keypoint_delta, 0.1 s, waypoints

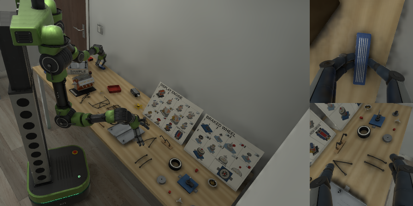R 96 993 970, 62 77 -16, -24 0 -97, 126, tips 0 -75 146, 12 74 147, -12 74 147. L -381 1128 2019, -14 98 11, 63 0 78, 26, tips 0 22 145, 12 -21 146, -12 -22 146. Base. Camera 1153, 10 60 80, 99 -16 0

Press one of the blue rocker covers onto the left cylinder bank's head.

R500500500500500499500501499t500500500i500500500m500500500 L499474501491501487510501511t500490497i500510497m500509498 B499500500
